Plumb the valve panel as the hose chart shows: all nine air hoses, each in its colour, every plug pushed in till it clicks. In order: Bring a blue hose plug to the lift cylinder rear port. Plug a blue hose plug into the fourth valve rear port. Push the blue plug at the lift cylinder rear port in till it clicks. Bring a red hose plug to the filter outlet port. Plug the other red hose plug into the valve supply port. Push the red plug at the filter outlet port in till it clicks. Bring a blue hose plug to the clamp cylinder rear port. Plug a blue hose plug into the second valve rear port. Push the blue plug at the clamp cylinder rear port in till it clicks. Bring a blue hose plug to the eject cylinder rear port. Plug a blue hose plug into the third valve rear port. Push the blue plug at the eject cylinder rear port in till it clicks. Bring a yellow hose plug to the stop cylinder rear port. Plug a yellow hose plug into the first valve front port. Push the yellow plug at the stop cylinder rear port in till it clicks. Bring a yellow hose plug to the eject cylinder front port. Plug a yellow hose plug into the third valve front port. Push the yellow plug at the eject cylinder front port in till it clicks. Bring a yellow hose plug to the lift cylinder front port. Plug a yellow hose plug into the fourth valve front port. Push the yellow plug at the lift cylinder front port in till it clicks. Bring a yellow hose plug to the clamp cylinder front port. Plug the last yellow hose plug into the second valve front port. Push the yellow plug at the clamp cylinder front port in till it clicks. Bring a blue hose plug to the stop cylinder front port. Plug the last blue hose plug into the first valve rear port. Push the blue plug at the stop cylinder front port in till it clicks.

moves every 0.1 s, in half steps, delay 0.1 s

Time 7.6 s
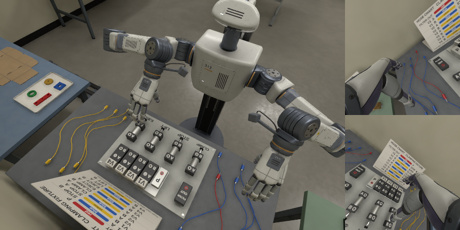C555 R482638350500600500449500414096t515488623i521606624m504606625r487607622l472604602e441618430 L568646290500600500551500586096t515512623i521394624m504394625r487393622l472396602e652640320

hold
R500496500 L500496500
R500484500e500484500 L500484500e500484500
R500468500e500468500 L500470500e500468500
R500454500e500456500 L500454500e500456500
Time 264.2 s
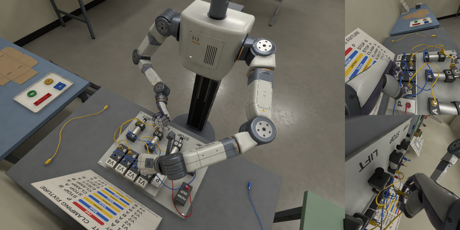C555 R485700365440526424579500438003t519534606i519558607m506545563r489543556l477542551e458686490 L481687320503594534600500493021t515478624i515428625m506457574r490460567l479461560e580640328

R499518498503500503500
R500518498503500503500
R500516500
R500514500
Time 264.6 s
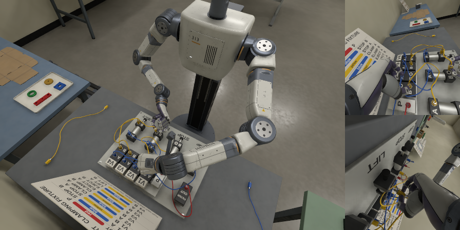C555 R484704365439526425578504438003t519534606i519558607m506545563r489543556l477542551e459686489 L481687320503594534600500493021t515478624i515428625m506457574r490460567l478461560e580640328

R500514500
R500512500
R503512503
R503512505
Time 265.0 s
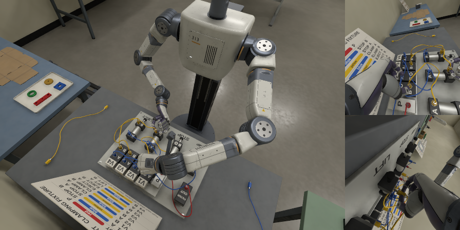C555 R484706365439526425579505438003t519534606i519558607m506545563r489543556l477542551e460687490 L481687320503594534600500493021t515478624i515428625m506457574r490460567l478461560e580640328

R502514507
R500514506t502513493i502487493
R499518504t502515491i502485491
R497518503t504517489i504483489
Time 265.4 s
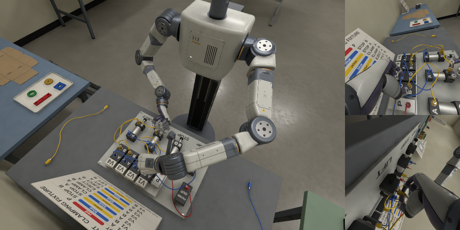C555 R485708366439525425579504438003t518534606i518558608m506545563r489543556l477542551e462687491 L481687320503594534600500493021t515478624i515428625m506457574r490460567l479461560e580640328

R498514501t503520488i504481487
Rt504521486i505479485
R500506502t504523485i505478484
R500500500
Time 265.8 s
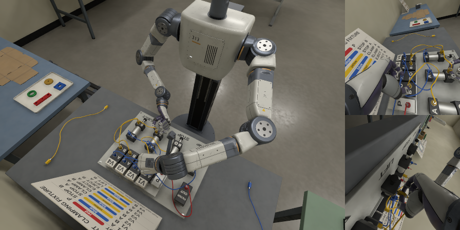C555 R485709366439525425579504438003t518534606i518558608m506545563r489543556l477542551e463688492 L482687320503594534600500493021t515478624i515428625m506457574r490460567l479461560e580640328

R500498500
hold
Rt503519488i504482487r500501500l501501499
Rt503515491i503485490m500501498r500501499l500501499
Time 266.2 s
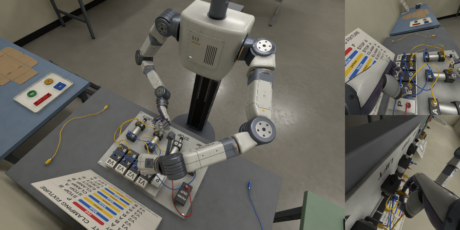C555 R485709366439526425579505438002t518534606i518558608m506545563r489543556l478542551e462688491 L481687320503594534600500493021t515478624i515428625m506457574r490460567l479461560e580640328

Rt502510494i502489494
Rt501506497i501494497m500500499
R500498500t499500500i500499500m500499502r500499501l500499501
R500496500t500498500i500502500m500499502
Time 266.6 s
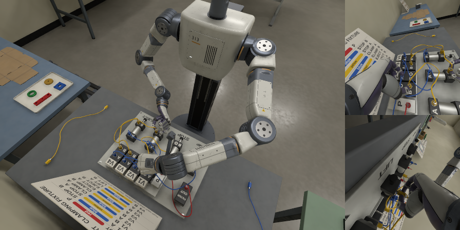C555 R485708366439526425579505438003t519534606i518558608m506546561r490544555l477542550e462687491 L481687320503594534600500493021t515478624i515428625m506457574r490460567l479461560e580640328

Rt500495502i500504500
R500498502t499490499i499512499m500499503r500499502l501500501
R502498507t499492499m500499507r500497503l502498505
R505490512502498499500t499496499i499506500m500498507r500498506l501499503
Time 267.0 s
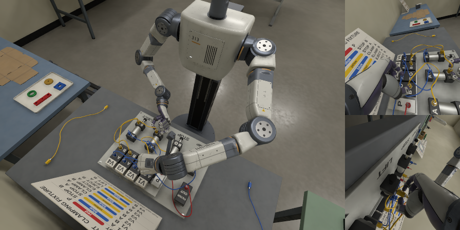C555 R485708366439526425578505438014t518526607i518566608m506544565r490542557l477541552e462687491 L481687320503594534600500493021t515478624i515428625m506457574r490460567l479461560e580640328

R503480513505494497500m500500506r500499504l501499505
R493468511510488494500m500500505l501499504 L500500506
R481458510515482491500r500500502l501499504 L500502515
R470448505519476490500r500500502l500500502 L500502531500502500500
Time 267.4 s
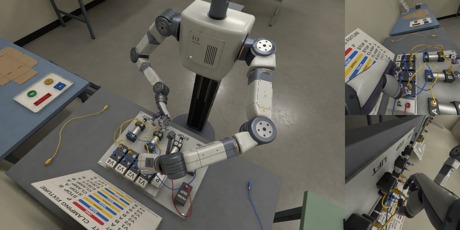C555 R485703369444531423582505443017t517524606i517570608m506543573r490540562l479539558e455683491 L482687321503594534600500493021t515478624i515428625m506457574r490460567l479461560e580640328

R461444500523474489500r500500502 L502502548500504500500
R457444499526474488500r500500502l500500501 L507502564500504500500
R454446501526474488500r500500502 L507504576500504500500
R454454503526478488500 L508504582500504500500e519502497
